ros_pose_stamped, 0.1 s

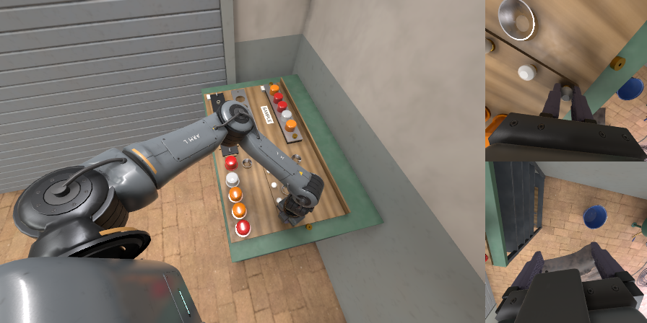R 363 -336 267, 0 0 -100, 0 -100 0, 94. L 439 92 47, 0 0 -100, 2 -100 0, 23. Base. Head 55 61. Camera 197 54 831, 27 40 -87, 82 -57 0
right_pose: {position: {x: 0.3627, y: -0.3362, z: 0.2672}, orientation: {x: -1.000, y: 0.000, z: 0.000, w: 0.000}}
right_gripper: {position: 0.0940}
left_pose: {position: {x: 0.4392, y: 0.0922, z: 0.0474}, orientation: {x: -1.000, y: -0.008, z: -0.002, w: 0.002}}
left_gripper: {position: 0.0230}
base: {forward: 0.0000, left: 0.0000, turn_left: 0.000}
head: {pan: 0.968, tilt: 1.065}

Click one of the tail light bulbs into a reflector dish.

right_pose: {position: {x: 0.3624, y: -0.3363, z: 0.2673}, orientation: {x: -1.000, y: 0.000, z: 0.000, w: 0.000}}
left_pose: {position: {x: 0.4388, y: 0.0920, z: 0.0520}, orientation: {x: -1.000, y: -0.008, z: -0.002, w: 0.001}}
left_gripper: {position: 0.0000}
